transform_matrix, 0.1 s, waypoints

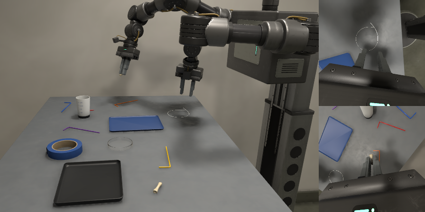R 630 -267 1021, 30 24 -92, 62 -78 0, 8. L 368 -68 964, 2 -17 -99, -83 55 -11, 32. Base. Camera 791 1143 1317, -23 -92 -31, -97 23 3
right matrix: 0.722 0.623 0.301 0.630 0.573 -0.782 0.244 -0.267 0.388 -0.003 -0.922 1.021; gripper: 0.008
left matrix: -0.564 -0.826 0.025 0.368 -0.817 0.552 -0.168 -0.068 0.125 -0.115 -0.985 0.964; gripper: 0.032
base: 0.000 0.000 0.000

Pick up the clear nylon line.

right matrix: 0.723 0.620 0.305 0.630 0.570 -0.785 0.244 -0.267 0.390 -0.002 -0.921 1.020; gripper: 0.000
left matrix: -0.601 -0.799 0.008 0.359 -0.798 0.600 -0.060 -0.086 0.043 -0.042 -0.998 0.959; gripper: 0.028
base: 0.000 0.000 0.001
